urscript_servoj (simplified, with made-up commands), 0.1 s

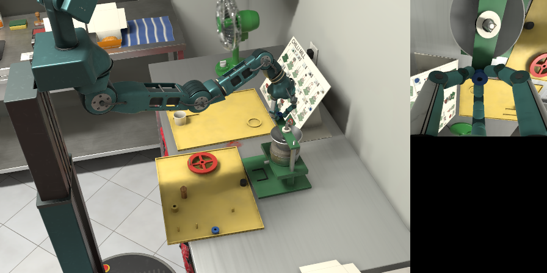R joints -13 63 50 -22 -78 -149, 708 105 238, 1 -1 -100, -94 34 -1, 21, tips 0 -16 152, 17 10 152, -18 11 151. Torso joints 733. Base. Camera 188 -1267 1356, 13 75 -64, 98 -20 -4
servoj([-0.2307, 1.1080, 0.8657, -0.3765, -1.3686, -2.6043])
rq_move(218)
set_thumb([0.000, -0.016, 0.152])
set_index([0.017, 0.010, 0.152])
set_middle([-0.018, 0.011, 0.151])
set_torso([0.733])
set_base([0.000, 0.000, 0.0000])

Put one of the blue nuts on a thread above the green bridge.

servoj([-0.2652, 1.1984, 0.6550, -0.5708, -1.4115, -2.2451])
rq_move(244)
set_thumb([-0.001, -0.007, 0.148])
set_index([0.004, 0.006, 0.147])
set_middle([-0.006, 0.003, 0.145])
